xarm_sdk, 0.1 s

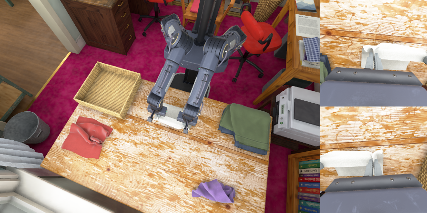R 602 -110 881, -1 3 -100, 0 -100 -3, 4. L 603 67 881, 0 -4 -100, 0 -100 4, 4. Base. Camera 935 57 1837, -38 -17 -91, -33 94 -4
right.set_servo_cartesian([602.5, -109.8, 881.4, -178.4, 0.4, 0.2])
right.set_gripper_position(32)
left.set_servo_cartesian([603.2, 67.5, 880.9, 177.9, 0.3, -0.2])
left.set_gripper_position(31)
base.move(0.0, 0.0, 0.0)

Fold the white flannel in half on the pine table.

right.set_servo_cartesian([626.4, -110.0, 871.6, -178.3, 0.2, 0.1])
right.set_gripper_position(0)
left.set_servo_cartesian([626.5, 67.9, 870.9, 177.8, 0.0, -0.3])
left.set_gripper_position(0)
base.move(-0.1, -0.3, 0.0)
